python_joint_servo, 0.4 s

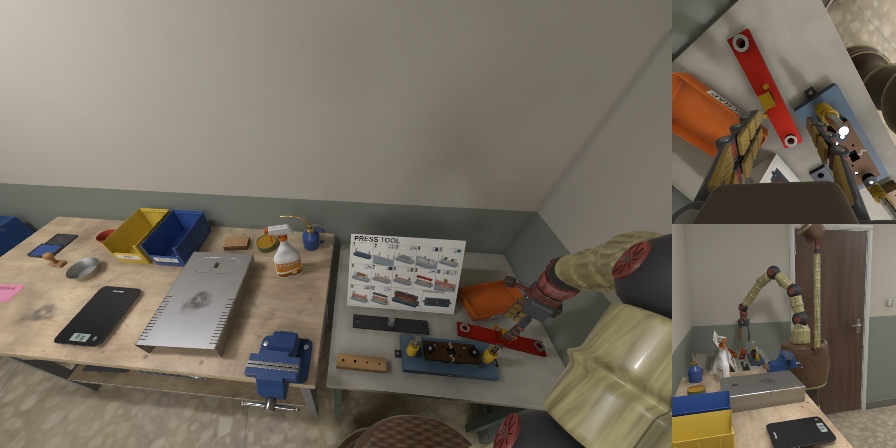R joints 42 12 27 100 0 41 84, 429 -351 995, 0 0 -100, -82 58 0, 64. Torso joints 255. Base. Camera 59 190 1753, 73 3 -68, 5 -100 0
arm.servo_j([0.725, 0.209, 0.463, 1.738, 0.003, 0.723, 1.459])
arm.gripper.move(0.064)
torso.move(0.255)
base.move(0.000, 0.000, 0.000)

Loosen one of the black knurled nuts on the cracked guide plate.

arm.servo_j([0.676, 0.038, 0.475, 1.897, 0.008, 0.727, 2.255])
arm.gripper.move(0.037)
